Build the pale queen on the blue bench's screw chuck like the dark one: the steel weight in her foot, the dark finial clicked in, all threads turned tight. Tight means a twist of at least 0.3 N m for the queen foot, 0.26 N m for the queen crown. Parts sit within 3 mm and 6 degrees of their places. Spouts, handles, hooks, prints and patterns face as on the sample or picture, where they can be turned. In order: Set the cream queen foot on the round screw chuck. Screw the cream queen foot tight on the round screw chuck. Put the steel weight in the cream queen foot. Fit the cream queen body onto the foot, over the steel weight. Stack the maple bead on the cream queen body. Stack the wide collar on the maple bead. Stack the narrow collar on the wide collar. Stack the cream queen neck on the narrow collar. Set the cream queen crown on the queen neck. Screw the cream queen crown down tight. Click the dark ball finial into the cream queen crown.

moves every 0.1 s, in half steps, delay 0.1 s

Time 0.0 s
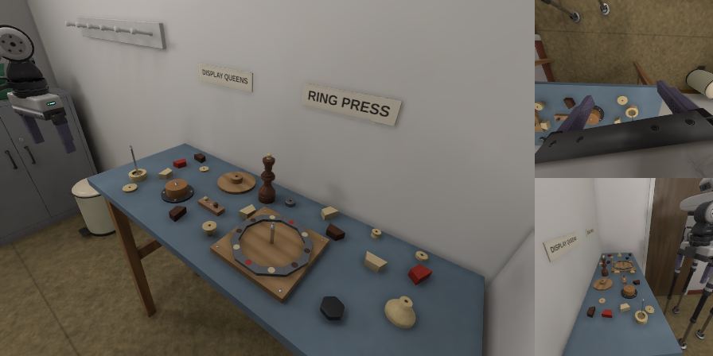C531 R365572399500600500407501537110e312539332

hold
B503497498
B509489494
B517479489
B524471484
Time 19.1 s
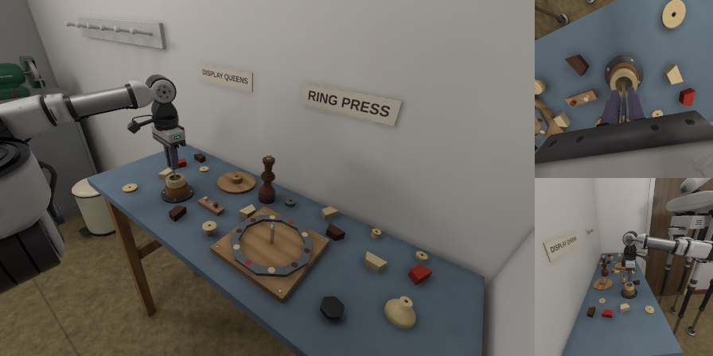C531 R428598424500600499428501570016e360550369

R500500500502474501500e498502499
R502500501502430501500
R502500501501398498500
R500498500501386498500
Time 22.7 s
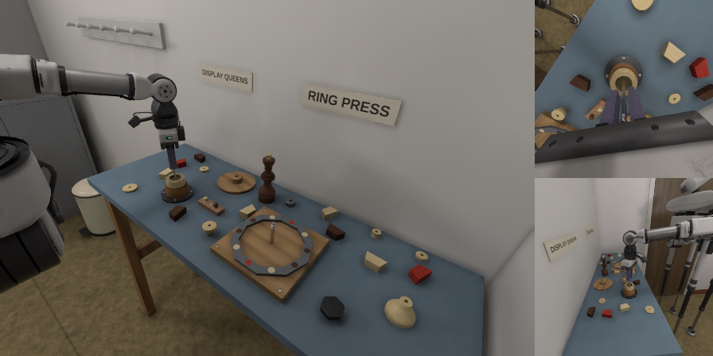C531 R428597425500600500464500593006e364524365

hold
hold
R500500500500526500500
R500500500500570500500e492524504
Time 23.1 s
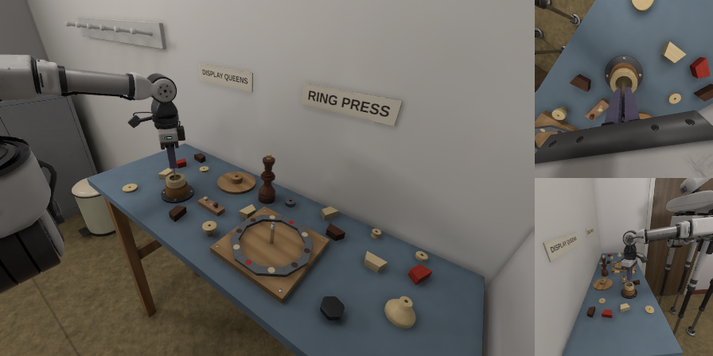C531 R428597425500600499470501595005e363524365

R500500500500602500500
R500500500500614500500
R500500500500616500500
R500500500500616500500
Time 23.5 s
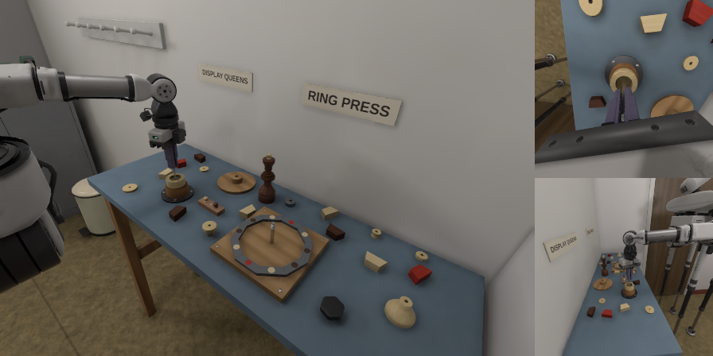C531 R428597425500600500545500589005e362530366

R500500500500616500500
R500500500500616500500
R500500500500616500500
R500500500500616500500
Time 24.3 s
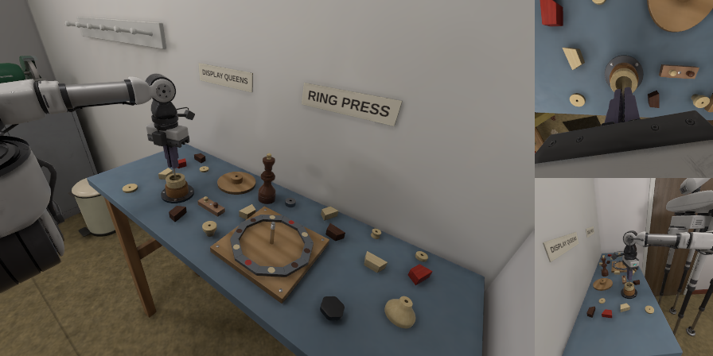C531 R428597425500600500584500446005e360540367

R500500500500616503500
R500500500500616503500
R500500500500616503500
R500500500500616503500
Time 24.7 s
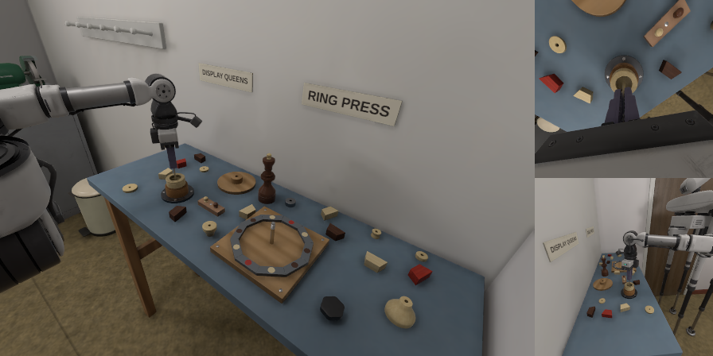C531 R428597425501600500517500401005e359543368

R500500500500616503500
R499500502502618501500
R499500502502618501500
R499500502502616501500e500518503
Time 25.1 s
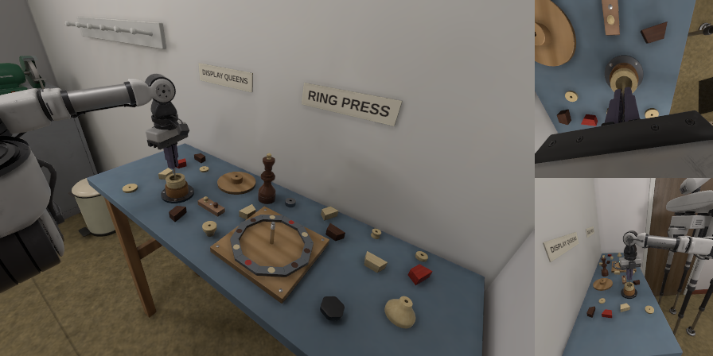C531 R428597425501600499438500422005e360546368

R500500500502616501500
R500500500502616501500
R500500500502616501500
R499500502502616501500
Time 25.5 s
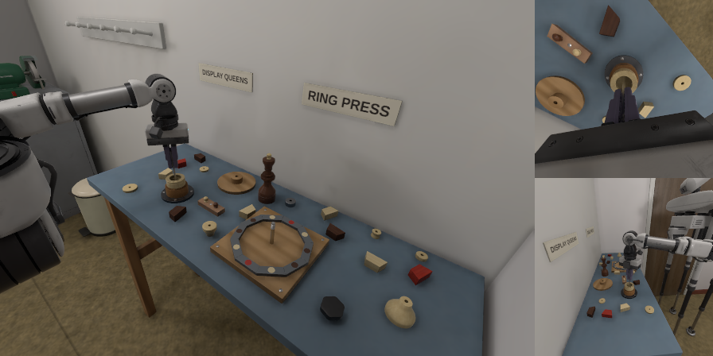C531 R428597424500600499400500493005e360549369

R499500502502616501500
R499500502502616501500
R500500500502590501500
R500500500502546501500
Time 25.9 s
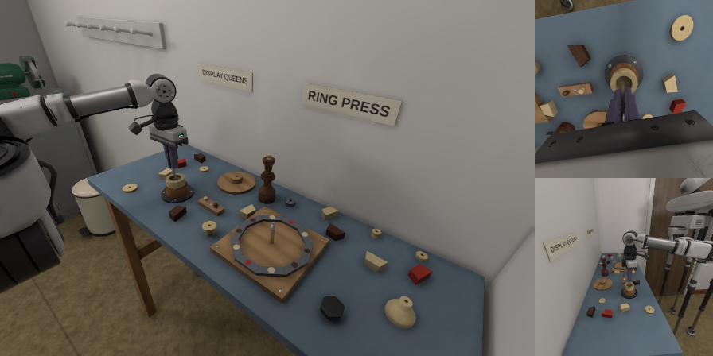C531 R428597425500600499424500565005e360550369

hold
hold
R500500500502500501511
hold
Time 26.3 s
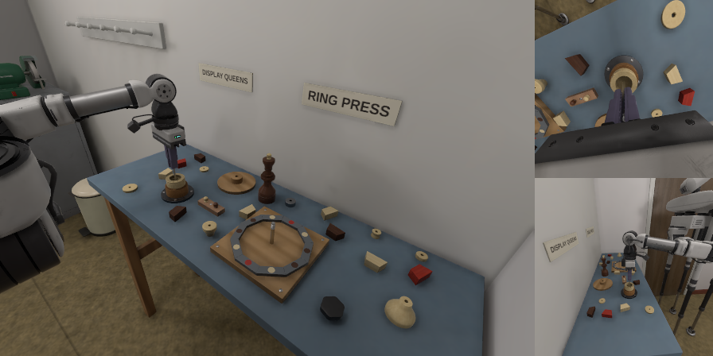C531 R428597425500600499428500569005e360550369

hold
hold
R500500500500494500500
R500500500501454498500
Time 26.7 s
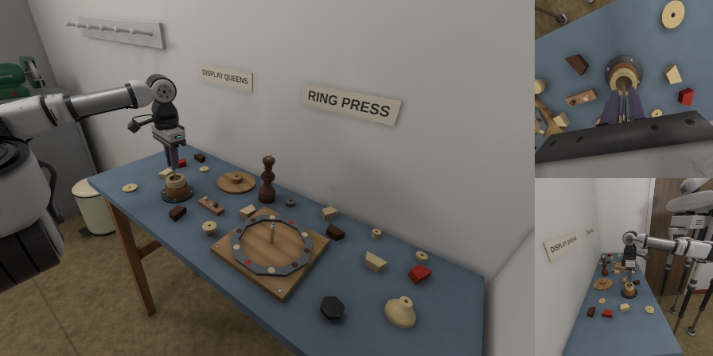C531 R428597425500600500427500568016e360550369

R500500500501412498500
R500500500500388500500e500500500
R500500500500384500500
R500500500500384500500
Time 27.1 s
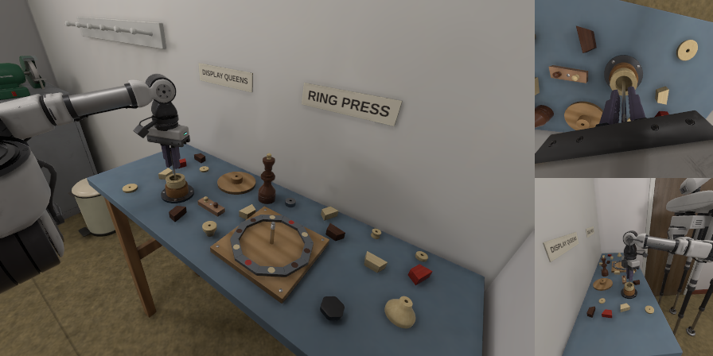C531 R429597425500600500400500503016e360549369

R500500500501384498500
R500500500501384498500
R500500500501384498500
R499500502500384500500
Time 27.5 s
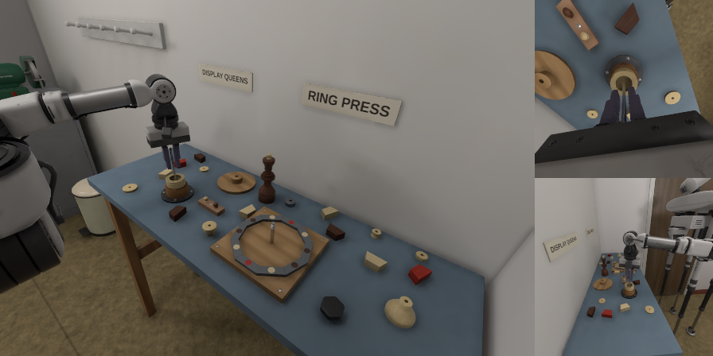C531 R428597425500600500430500428016e360547368

R500500500500384500500
R500500500501384498500
R500500500501384498500
R500500500501384498500
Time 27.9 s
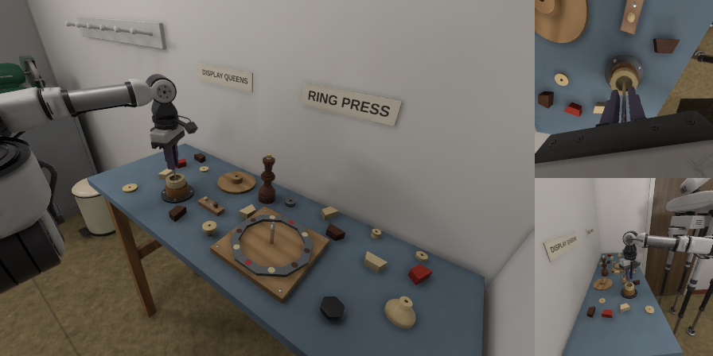C531 R428597425500600500507500400016e360544368

R500500500501384498500
R500500500501384498500
R500500500498384499500
R500500500498384499500e501488498
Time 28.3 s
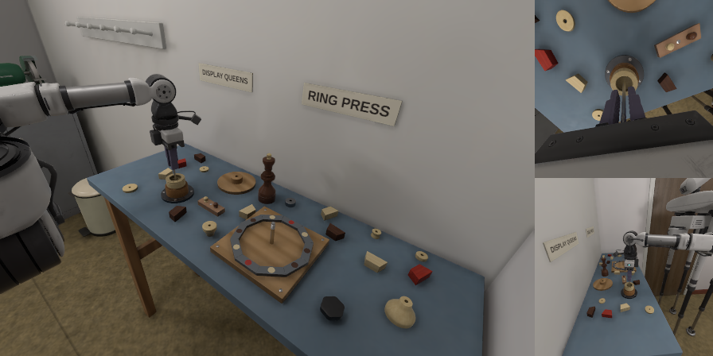C531 R428597425500600500578500438016e360540367

R500500500500384500500
R500500500502384501500
R500500500501384498500
R500500500501384498500
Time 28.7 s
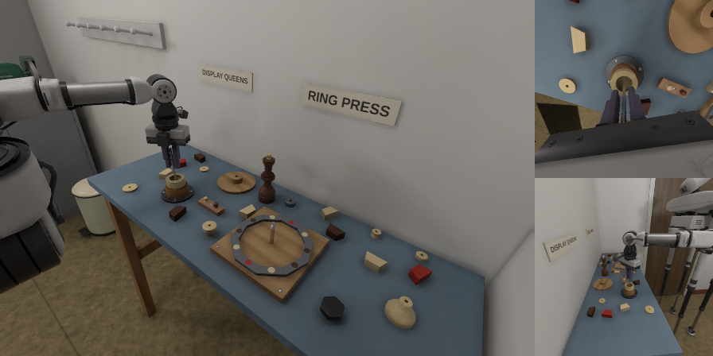C531 R428597425500600500599500517016e360536367

R498500499500384500500
R500500500500384500500e504482498
R502498501500384500500
R500500500501384498500
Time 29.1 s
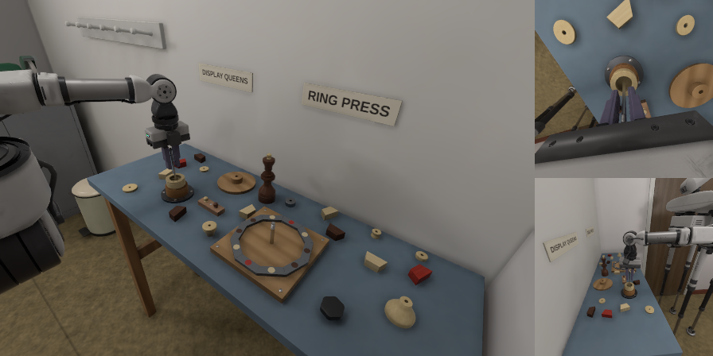C531 R428597425500600500554500584016e361532366

R500500500501384498500
R500500500500384500500
R500500500500392500500
R500500500500432500500
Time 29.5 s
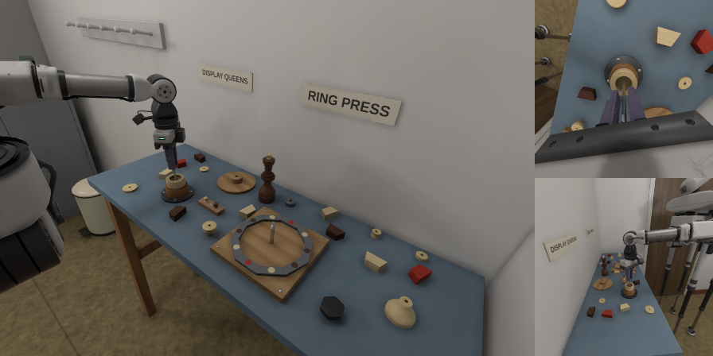C531 R428597425500600500475500597016e363526365

R500500500500474500500
R500500500
R500500500500500500484
hold
hold
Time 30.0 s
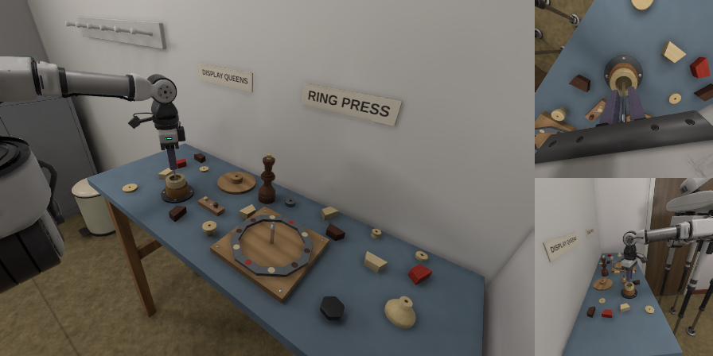C531 R428597425500600500464500593016e363525365

hold
hold
hold
R500500500500508500500
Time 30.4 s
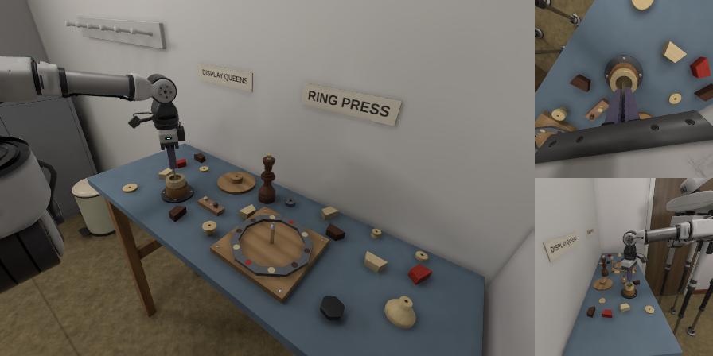C531 R428597425500600499464500593005e363525365

R500500500500546500500e493518502
R500500500500588500500
R500500500500610500500
R500500500500616500500
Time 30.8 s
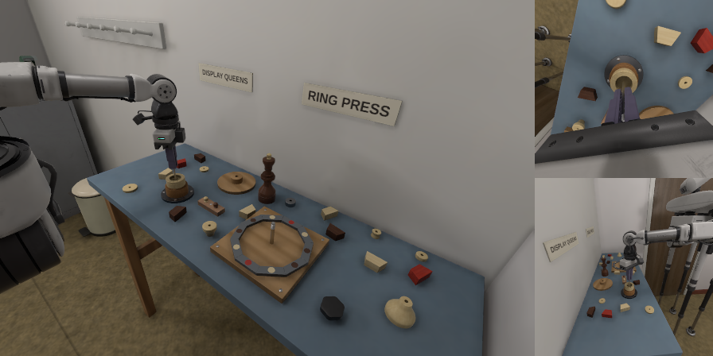C531 R428597425500600500515500599005e362529366

R500500500500616500500
R500500500500616500500
R500500500500616500500
R500500500500616500500
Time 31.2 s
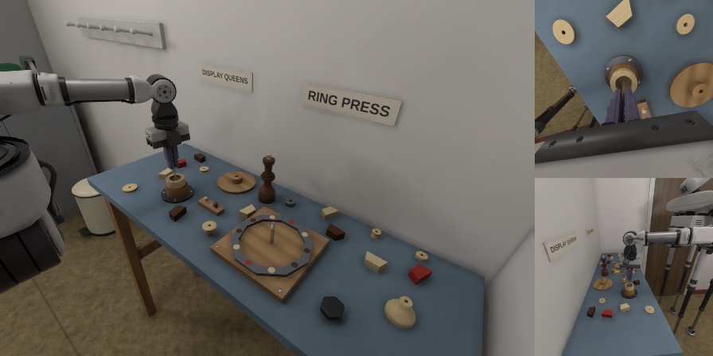C531 R428597425500600500584500555005e361534366

R500500500500616500500e496528505
R500500500500616500500
R500500500502616501500
R500500500502616501500
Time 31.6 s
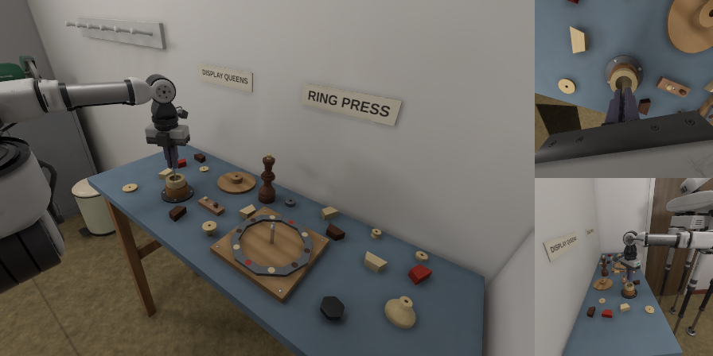C531 R428597425500600500597500475005e360539367

R500500500500616503500
R500500500500616503500
R500500500502616501500
R500500500500616503500
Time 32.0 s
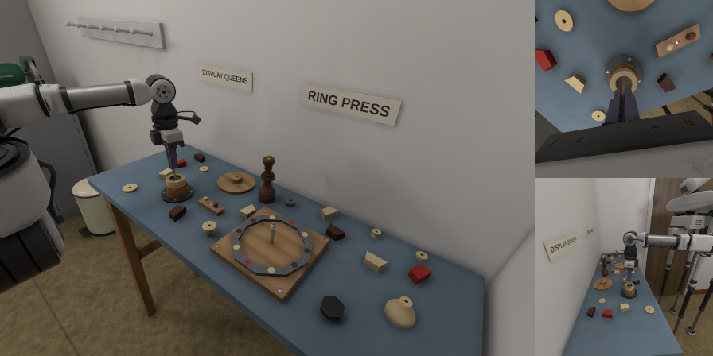C531 R428597425501600500547500411005e359542367

R500500500500618503500
R500500500502618501500
R500500500502616501500e500518503
R500500500502616501500
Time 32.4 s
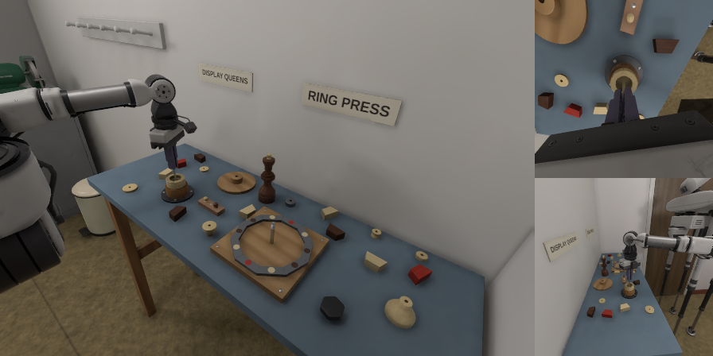C531 R428597425501600500465500406005e359546368

R500500500502616501500
R500500500502616501500
R500500500502616501500
R500500500502616501500
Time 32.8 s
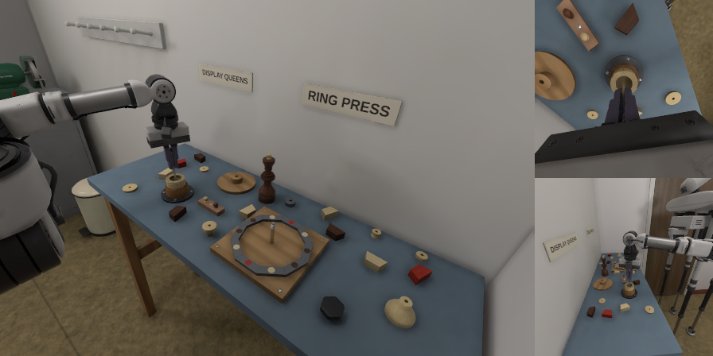C531 R428597425501600499407500463005e360548368

R500500500502616501500
R500500500502616501500
R500500500502616501500
R500500500502608501500
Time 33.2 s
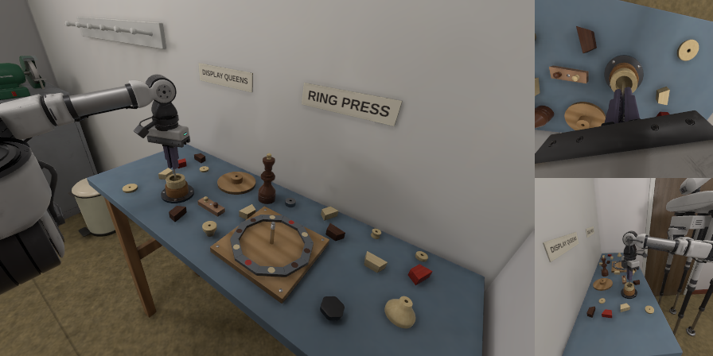C531 R428597425500600499410500544005e360550369

R500500500502570501500
R500500500502528501500
hold
hold
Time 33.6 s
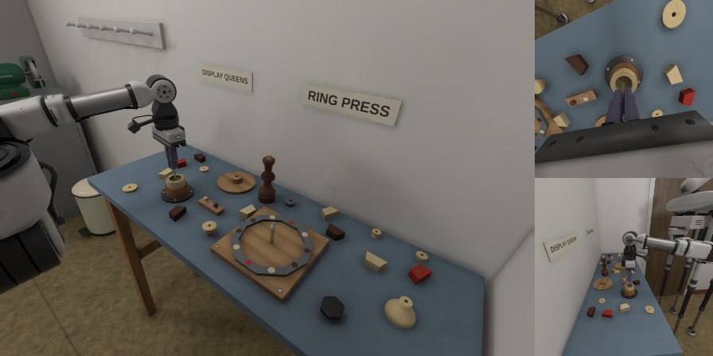C531 R428597425500600499428500569005e360550369

R500500500500500500511
hold
hold
hold
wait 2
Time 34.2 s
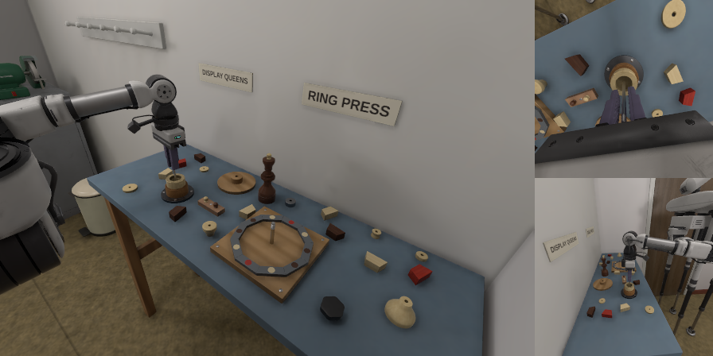C531 R428597425500600499428500569016e360550369

R500500500500498500503
R500500500499490502500
R498500499498478503508
R498500499492458507500
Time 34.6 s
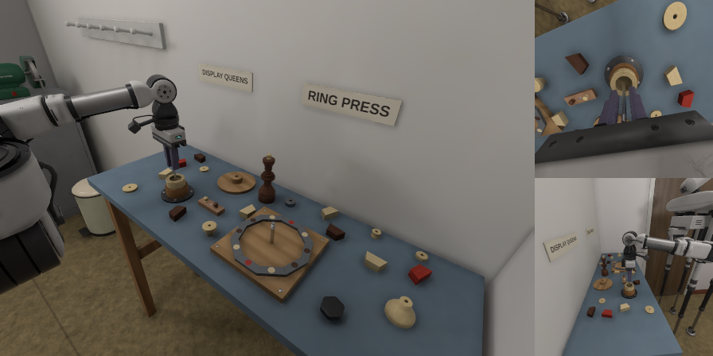C531 R428597424499600498423500564027e360550369

R501500498487438507510
R502500497481422508500e524478519
R502500497479412507510e520456511
R502498497476408504500e513462506
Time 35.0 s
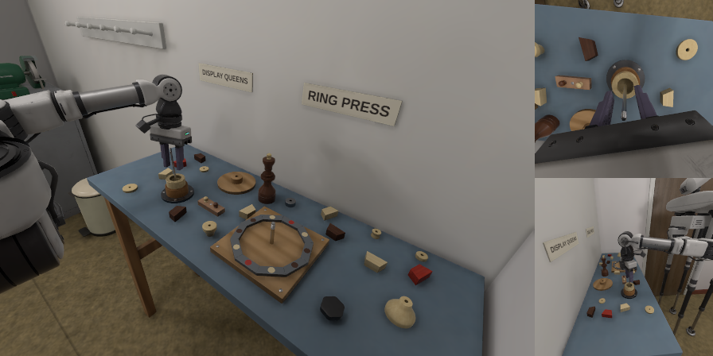C531 R429598424498599485401500516047e364544372

R502498497477406500510
R503498500477408494500
R503500500477408490510
R503500500480408487500e467510471
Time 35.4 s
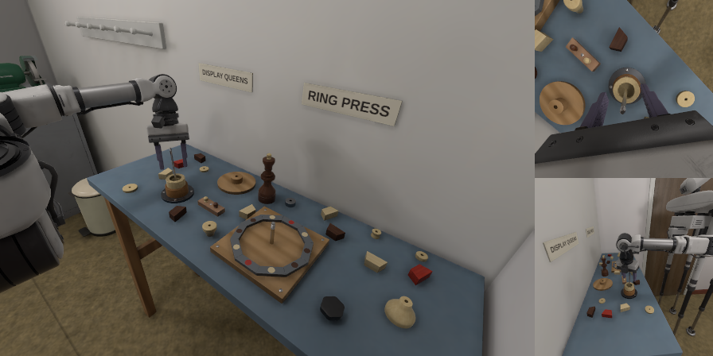C531 R429597424516595472413500451067e363544371

R503500500483408486507
R502506501487408484500
R502516504491406485500
R501532506496406489500
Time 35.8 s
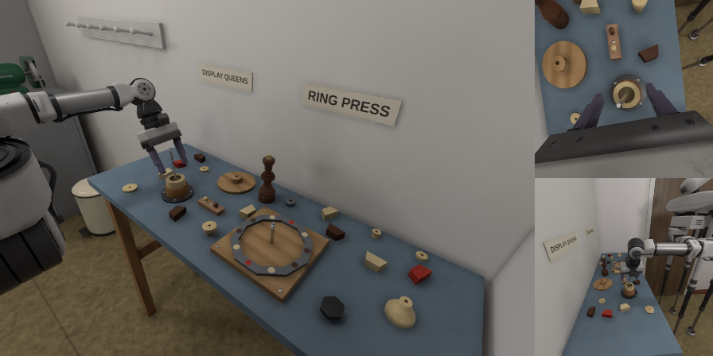C531 R430599424542589483462500407074e353547361

R501544506499406494500
R499548504501412498500
R499544504500424500500
R500532503500444500500
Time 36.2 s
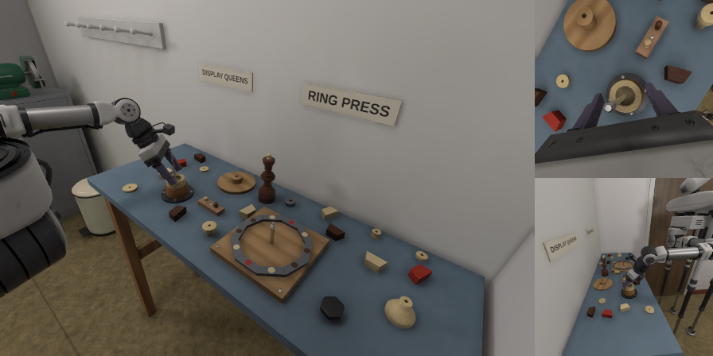C531 R430608425546588511523500403074e346545350

R500520503500466500460
R499508502500484500460
R500502500500494500460
R500500500500498500460
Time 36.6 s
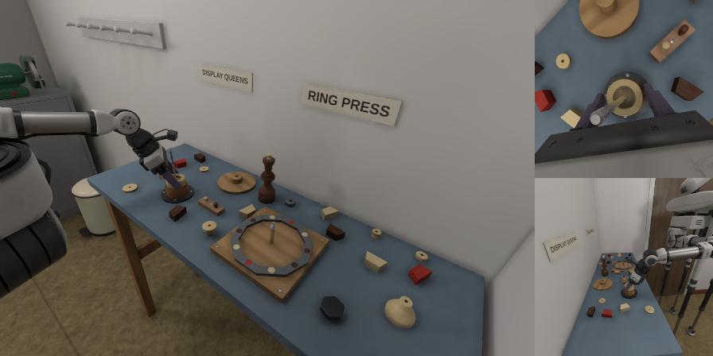C531 R430611425543588518539500408057e346542349

R499500502500500500460
R499500502500500500490
R500500500500504500490
R500500500500526500490
R500500497500548500500
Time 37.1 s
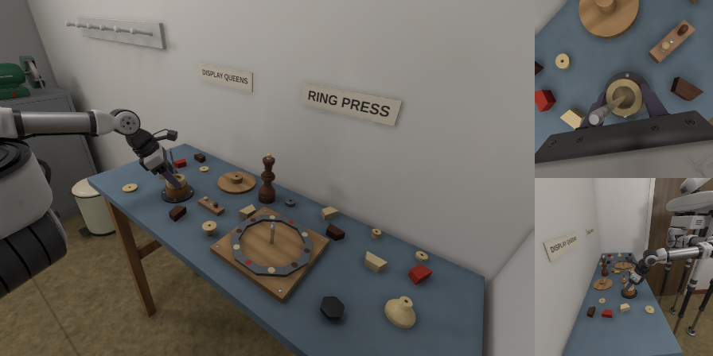C531 R430611425545588515532500405057e346544350

R500500497500560500500
R500500497500562500500
R500500497500562500500
R500500497500562500500
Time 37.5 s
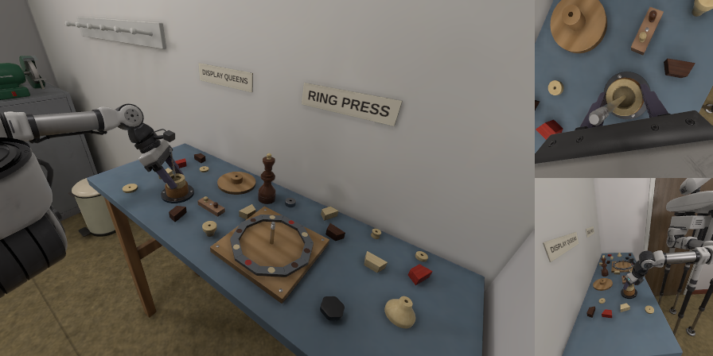C531 R430611424547588495489500401057e349551356

R500500497500562500500
R497500498500560500500
R497500498500560500500
R497500498499562502500
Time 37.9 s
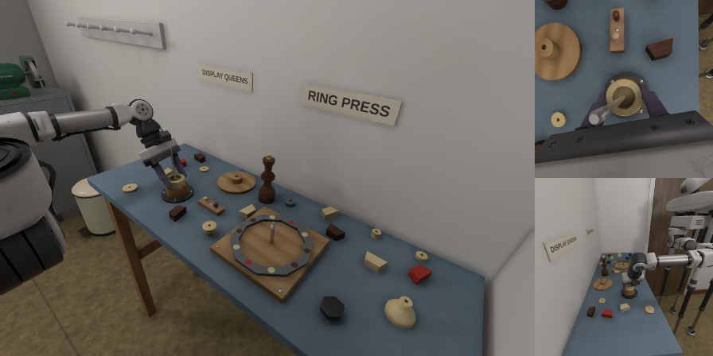C531 R430611424541588476448500415057e355554364

R497500498499562502500
R497500498499562502500
R497500498499562502500
R497498498500560503500
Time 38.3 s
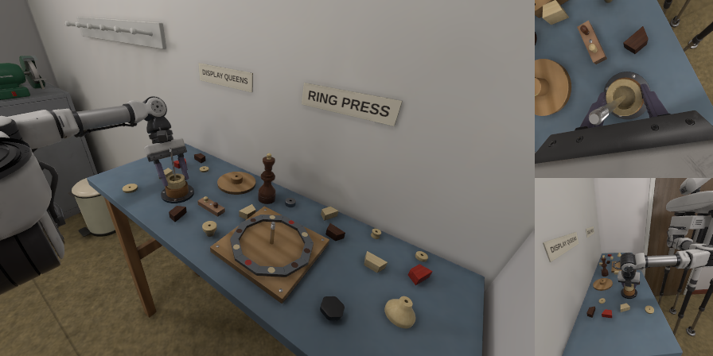C531 R429611423526588461416500445057e364555372

R497498500500554503500
R497498500500552500500e530486526
R497498500500546500500e531474522
R498498499500540500500e528464517
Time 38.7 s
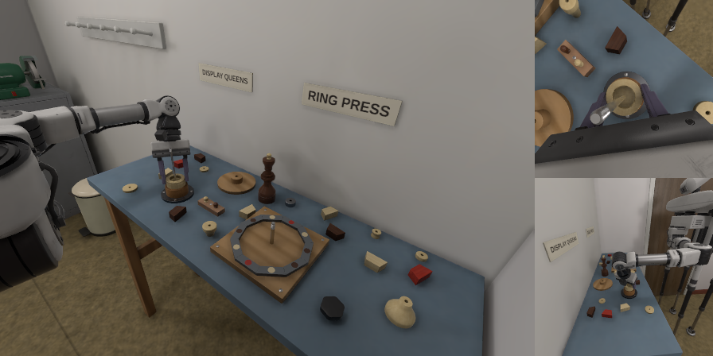C531 R429611423513588455404500473057e369552377

R498498499500530500500
R498498499500522500500
hold
hold
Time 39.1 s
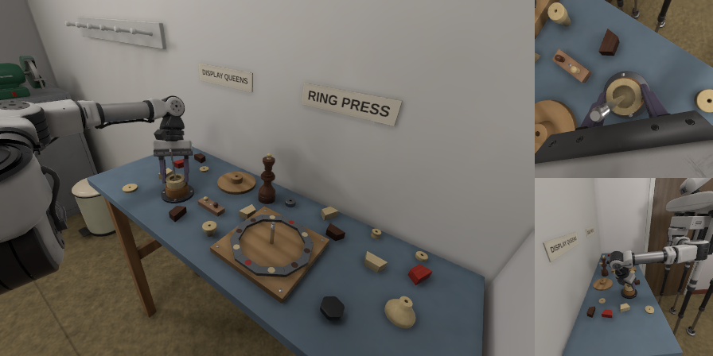C531 R429611423508588454402500483057e371549378

hold
R500500497500508500517
hold
hold
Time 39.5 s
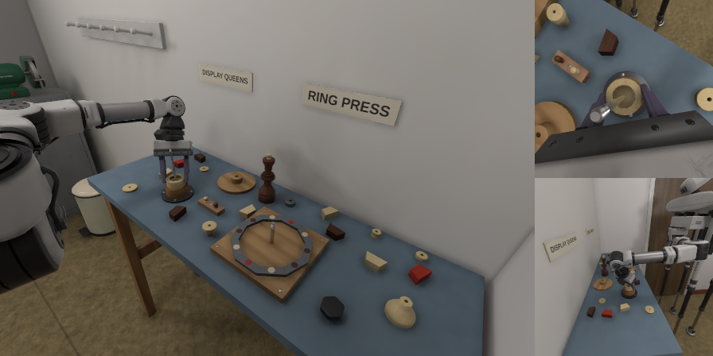C531 R429611423508588454401500484065e372549378

R500500500
hold
hold
hold
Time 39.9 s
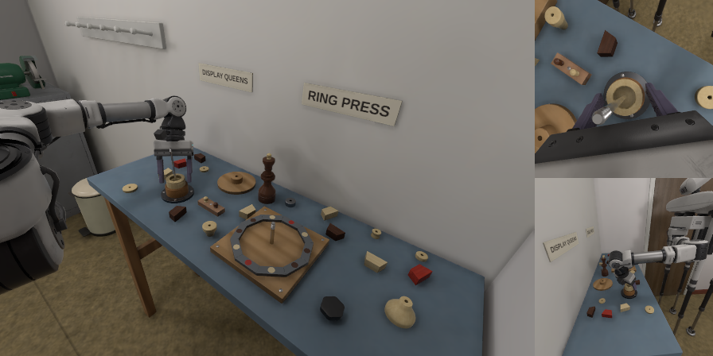C531 R429611423507588453401500486074e372549379

R500488500
R503472500500496500500
R515446494500482500500
R530426485500468500495
R557422476500446500500
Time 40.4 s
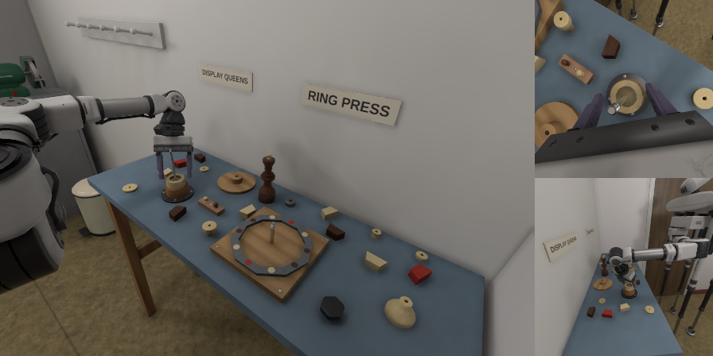C531 R431603422510588454402500478074e371544377

R582432468500426500491
R597442462498414499500e472450468
R604446462498408499497e476442466
R606450466500406497500
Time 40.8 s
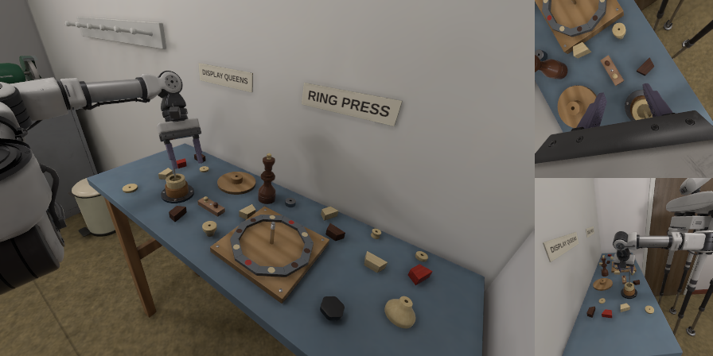C531 R448589416532588466427500432062e366534371

R608454473501406498497
R610460480501404498500
R611466488500404497497
R606474498500410497500e563404491
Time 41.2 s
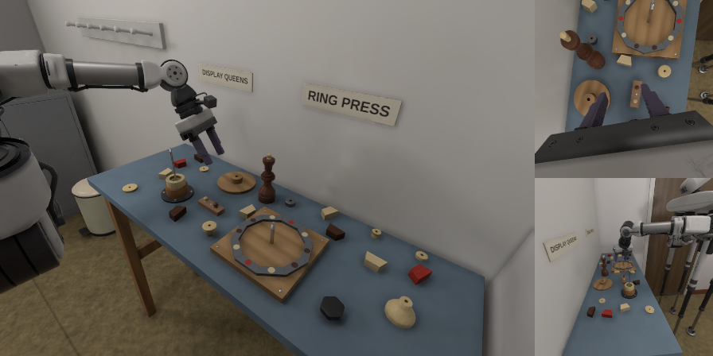C531 R470580411546589494487500401056e370516366

R600480503501416498500e573426504
R596484507502420497500e579454519
R594488513502422497500e584480536
R593490518501422498496e598496547
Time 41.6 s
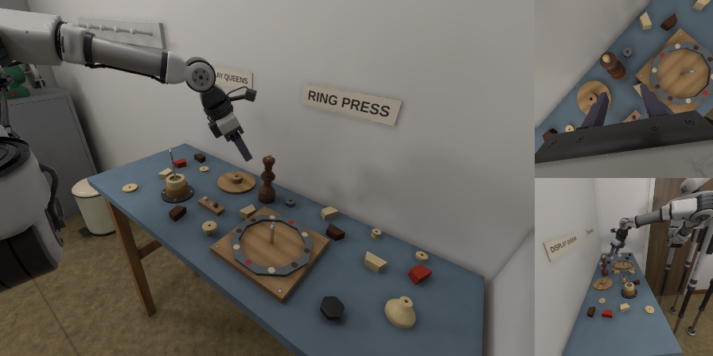C531 R491576412542588521545500411056e387505370

R598492521500416497500e620506554
R604496524501410498500e642526559
R604508524501406498500e657556563
R592528519501406498500e657582556
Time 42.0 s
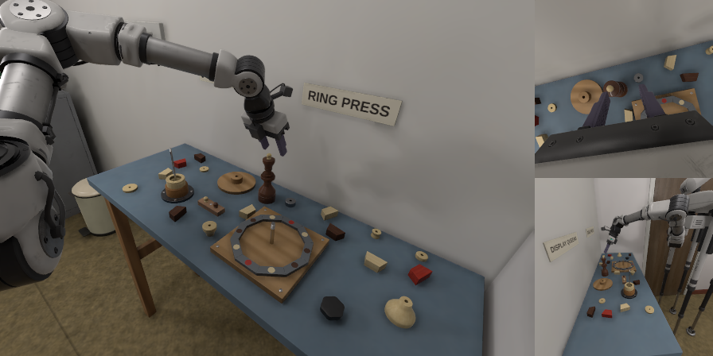C531 R511575417522588541588500452052e414511382

R560564514501418498500e628602548
R528598507500430500500e594600533
R505616504500442500500e566580519
R497616500502450501500e551562510
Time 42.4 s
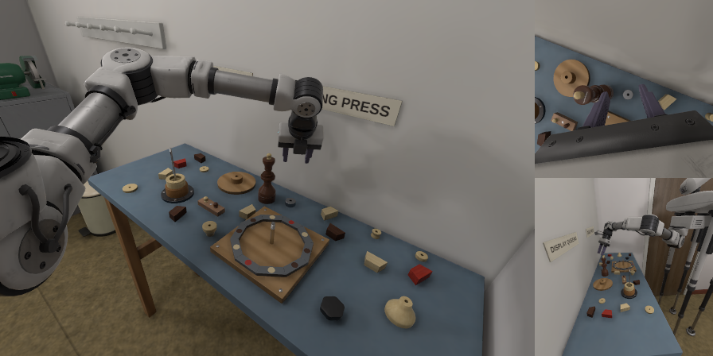C531 R522590420497589546600500506052e436530390

R496606499502458501500
R496592499500464500500
R497564500500474500500
R498538499500484500500
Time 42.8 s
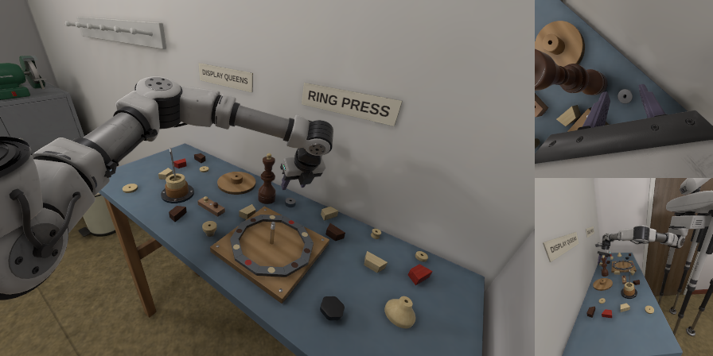C531 R521611420483588544594500535052e444540391

R498516499
hold
hold
R500500500
